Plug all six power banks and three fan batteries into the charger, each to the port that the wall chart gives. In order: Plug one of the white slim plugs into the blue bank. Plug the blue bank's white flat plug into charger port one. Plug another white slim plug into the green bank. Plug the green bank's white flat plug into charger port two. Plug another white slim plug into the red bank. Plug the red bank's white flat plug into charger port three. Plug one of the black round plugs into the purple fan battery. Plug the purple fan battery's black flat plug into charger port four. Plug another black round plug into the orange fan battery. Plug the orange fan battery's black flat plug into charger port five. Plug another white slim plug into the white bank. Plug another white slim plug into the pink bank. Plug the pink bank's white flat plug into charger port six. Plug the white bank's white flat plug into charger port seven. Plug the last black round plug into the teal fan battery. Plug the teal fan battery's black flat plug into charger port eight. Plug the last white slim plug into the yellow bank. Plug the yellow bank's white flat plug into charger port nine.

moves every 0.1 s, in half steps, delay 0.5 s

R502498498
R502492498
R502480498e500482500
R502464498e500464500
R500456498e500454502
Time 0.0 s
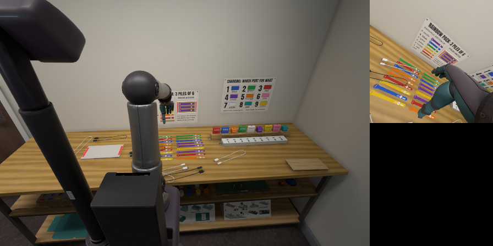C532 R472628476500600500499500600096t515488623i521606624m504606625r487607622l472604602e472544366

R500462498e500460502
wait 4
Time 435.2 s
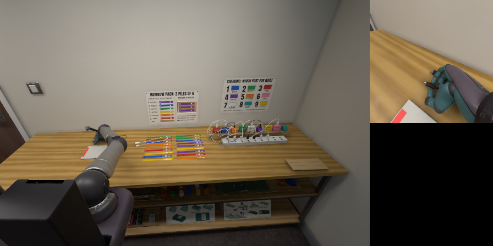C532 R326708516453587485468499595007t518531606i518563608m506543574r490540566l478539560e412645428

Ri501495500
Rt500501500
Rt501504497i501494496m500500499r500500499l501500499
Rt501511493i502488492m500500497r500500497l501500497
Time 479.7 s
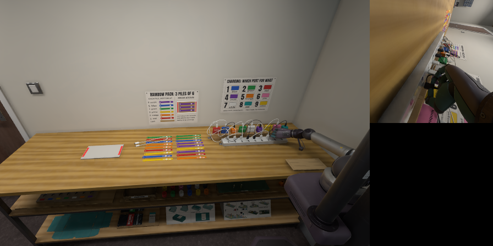C532 R674693520492550586400500491005t517533606i518560608m507545563r489543555l478542551e734656397

hold
hold
hold
hold
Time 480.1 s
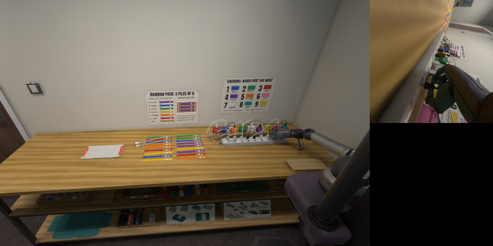C532 R674693520492550586400500491004t517533606i518560608m507545563r489543555l478542551e734656397

Re502492502
Re508474505
Re511462509
Re513450511
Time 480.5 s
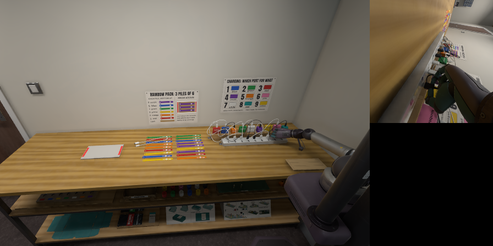C532 R674693520492550586400500491004t517533606i518560608m507545563r489543555l478542551e734656397

R500502498500500504500e509462509
R504506498501500512500t503518489i503482489
R504510500499500516500
R504514500500500518500t503519489i503481488
R504518500499500514500
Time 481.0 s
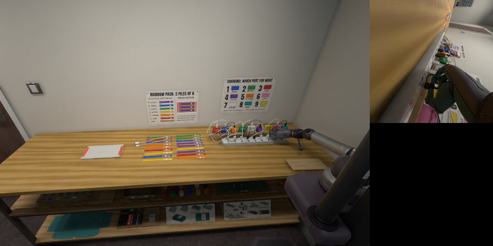C532 R674693520492550586400499491004t517533606i518560608m507545563r489543555l478542551e734653398

R504520500499500510500
R502522500499500506500
R502524500e494516499
R500524500e496510500
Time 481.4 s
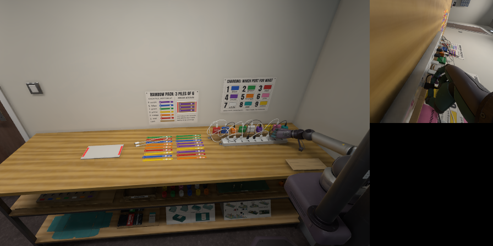C532 R674693520489550586401495491004t517533606i519560608m507545563r489543555l478542551e735651398

R500522500500500500500e496506502
R500516500500500496500
R500504500501500488500
R500492500502500482500
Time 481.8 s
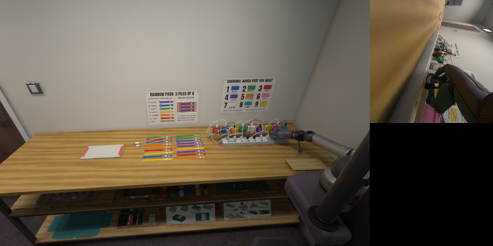C532 R674694520486549586401488491004t515534606i519560609m507545563r489543555l478542551e734655397

hold
hold
hold
R500494498t503517490i502481488
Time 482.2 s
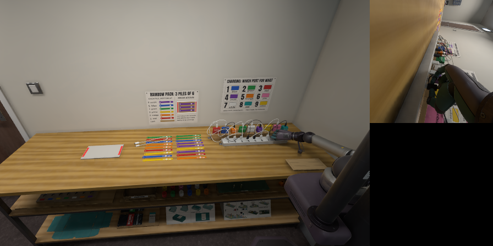C532 R674696520486549586401487491004t514534606i519561609m507545563r489543555l478542551e734656397

Rt503519489i503480487
hold
R500498498
hold
